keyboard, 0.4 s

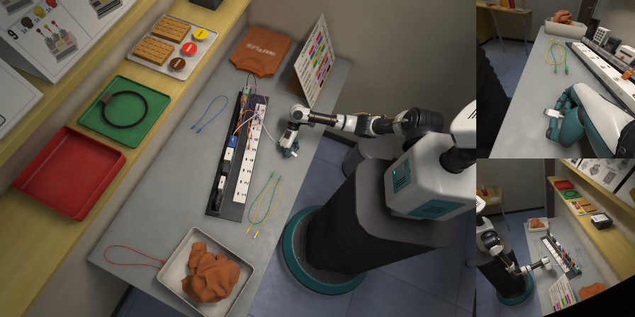R 301 1356 709, 31 89 -32, -72 0 -70, 7, tips 18 28 106, 18 58 108, 6 43 74, -10 40 66, -21 39 60. Base. Camera 1352, 2 89 45, 100 -2 0

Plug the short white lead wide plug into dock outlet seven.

> x6 thumb 0 4 -2 index 1 -4 -2 middle 0 0 -5 ring 0 0 -4 little 1 1 -4
